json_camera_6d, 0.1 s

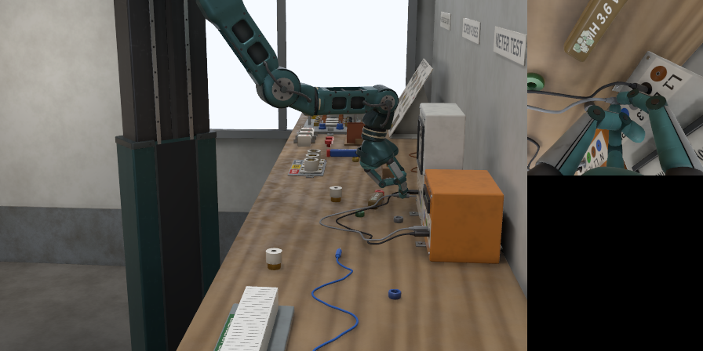R 340 45 1748, 49 86 16, 86 -45 -24, 20, tips 0 30 106, 10 6 149, -11 6 149. Base. Camera 1398, -2 -97 -25
{"arm": {"position": [0.340, 0.045, 1.748], "rotation": [0.137, -0.255, 0.957, 0.860, -0.449, -0.243], "gripper": 0.020, "thumb": [0.000, 0.030, 0.106], "index": [0.010, 0.006, 0.149], "middle": [-0.011, 0.006, 0.149]}, "base": [0.000, 0.000, 0.000]}

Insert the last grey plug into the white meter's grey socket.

{"arm": {"position": [0.345, 0.046, 1.748], "rotation": [0.137, -0.255, 0.957, 0.860, -0.449, -0.243], "gripper": 0.016, "thumb": [0.000, 0.030, 0.107], "index": [-0.009, -0.005, 0.135], "middle": [0.008, -0.005, 0.135]}, "base": [0.000, 0.000, 0.000]}
